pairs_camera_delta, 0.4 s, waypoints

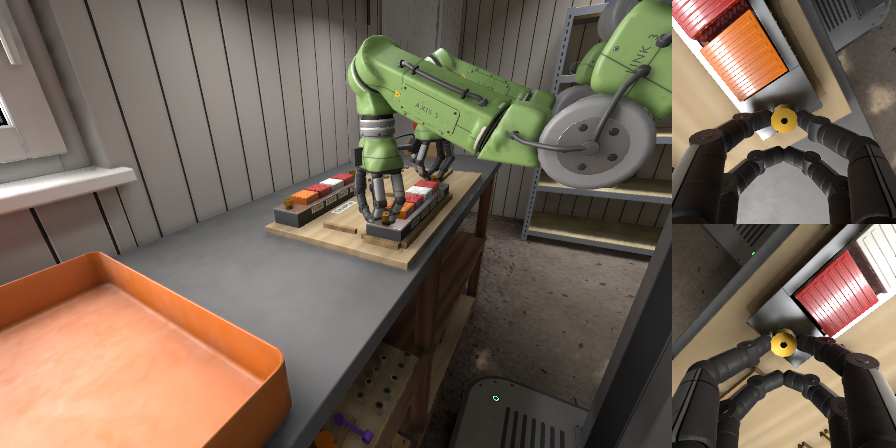R 256 -134 826, 6 91 40, -96 16 -22, 18, tips 19 -17 146, 18 17 146, -18 5 142, -18 -7 142. L 82 -17 587, 7 91 40, 38 35 -86, 18, tips 19 17 147, 18 -17 146, -18 -6 142, -18 6 142. Base. Camera 1152, -6 -91 -40

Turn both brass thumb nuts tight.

R: position x=+12 y=-1 z=+0 rotation rx=+2.7 ry=+39.1 rz=+17.2 grip=-15 thumb thumb_x=+0 thumb_y=+15 thumb_z=-6 index index_x=+0 index_y=-22 index_z=-10 middle middle_x=+0 middle_y=-10 middle_z=-4 ring ring_x=+0 ring_y=+10 ring_z=-4 | L: position x=+0 y=-6 z=+13 rotation rx=+2.8 ry=+39.2 rz=+17.3 grip=-15 thumb thumb_x=-1 thumb_y=-16 thumb_z=-7 index index_x=+0 index_y=+23 index_z=-10 middle middle_x=+0 middle_y=+8 middle_z=-5 ring ring_x=+0 ring_y=-9 ring_z=-5 | base forward=+0 left=-1 turn_left=+0.0
